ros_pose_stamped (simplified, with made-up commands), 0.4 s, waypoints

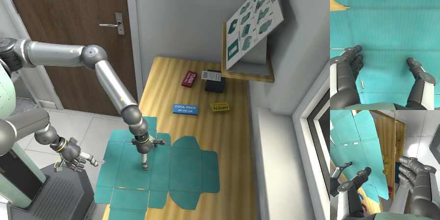R 436 32 860, 50 6 -87, -86 -10 -50, 66, tips 0 -42 145, 23 41 146, 0 41 146, -23 41 146. L 671 172 821, 13 4 -99, 13 -99 -2, 104, tips 0 62 145, 23 -60 147, 0 -60 147, -23 -61 147. Base. Camera 888 -352 1810, -17 63 -76, 96 27 1
right_pose: {position: {x: 0.4363, y: 0.0323, z: 0.8600}, orientation: {x: -0.721, y: 0.643, z: -0.172, w: 0.193}}
right_gripper: {position: 0.0658}
right_thumb: {thumb_x: 0.0000, thumb_y: -0.0425, thumb_z: 0.1449}
right_index: {index_x: 0.0230, index_y: 0.0410, index_z: 0.1465}
right_middle: {middle_x: 0.0000, middle_y: 0.0410, middle_z: 0.1465}
right_ring: {ring_x: -0.0230, ring_y: 0.0410, ring_z: 0.1465}
left_pose: {position: {x: 0.6714, y: 0.1719, z: 0.8214}, orientation: {x: -0.996, y: -0.064, z: -0.067, w: 0.016}}
left_gripper: {position: 0.1044}
left_thumb: {thumb_x: 0.0000, thumb_y: 0.0620, thumb_z: 0.1450}
left_index: {index_x: 0.0230, index_y: -0.0602, index_z: 0.1470}
left_middle: {middle_x: 0.0000, middle_y: -0.0602, middle_z: 0.1470}
left_ring: {ring_x: -0.0230, ring_y: -0.0615, ring_z: 0.1465}
base: {forward: 0.0000, left: 0.0000, turn_left: 0.000}

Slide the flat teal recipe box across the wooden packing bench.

right_pose: {position: {x: 0.4367, y: 0.0324, z: 0.8598}, orientation: {x: -0.721, y: 0.643, z: -0.172, w: 0.193}}
right_gripper: {position: 0.0662}
right_index: {index_x: 0.0230, index_y: 0.0418, index_z: 0.1465}
right_middle: {middle_x: 0.0000, middle_y: 0.0418, middle_z: 0.1465}
right_ring: {ring_x: -0.0230, ring_y: 0.0418, ring_z: 0.1465}
left_pose: {position: {x: 0.6350, y: 0.1739, z: 0.8126}, orientation: {x: -0.998, y: -0.057, z: -0.013, w: -0.002}}
left_gripper: {position: 0.1028}
left_thumb: {thumb_x: 0.0000, thumb_y: 0.0602, thumb_z: 0.1460}
left_index: {index_x: 0.0230, index_y: -0.0607, index_z: 0.1471}
left_middle: {middle_x: 0.0000, middle_y: -0.0607, middle_z: 0.1471}
left_ring: {ring_x: -0.0230, ring_y: -0.0553, ring_z: 0.1482}
